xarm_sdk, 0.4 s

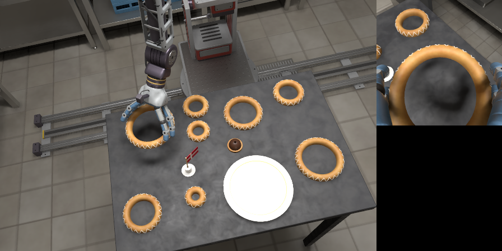R 653 -377 120, 50 -39 -77, -62 -79 0, 126, tips 19 -82 142, 18 82 142, -18 87 139, -18 -85 140. Camera 1222 -245 1075, -49 0 -87, 18 98 -10
arm.set_servo_cartesian([652.6, -377.3, 120.3, 180.0, -39.5, -38.2])
arm.set_gripper_position(850)
arm.move_thumb(18.5, -82.4, 142.3)
arm.move_index(18.4, 82.2, 141.9)
arm.move_middle(-18.4, 86.9, 139.3)
arm.move_ring(-18.4, -85.5, 139.9)

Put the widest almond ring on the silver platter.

arm.set_servo_cartesian([713.4, -303.8, 155.4, 179.8, -39.1, -29.2])
arm.move_thumb(18.5, -82.5, 142.2)
arm.move_index(18.4, 82.2, 141.8)
arm.move_middle(-18.4, 41.9, 151.3)
arm.move_ring(-18.4, -42.4, 151.0)
